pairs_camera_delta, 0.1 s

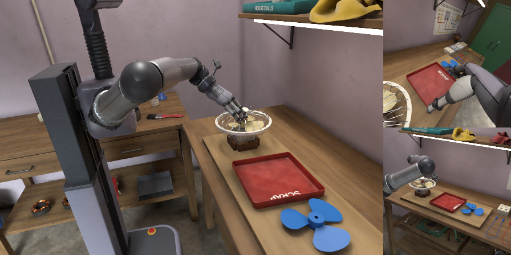R 142 -52 842, 50 65 57, 46 35 -81, 81, tips 13 -10 103, 18 89 104, 3 90 105, -11 90 102. Camera 588, -9 -89 -44

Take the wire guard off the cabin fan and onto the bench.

position x=+2 y=-4 z=+7 rotation rx=-0.1 ry=-0.7 rz=-0.4
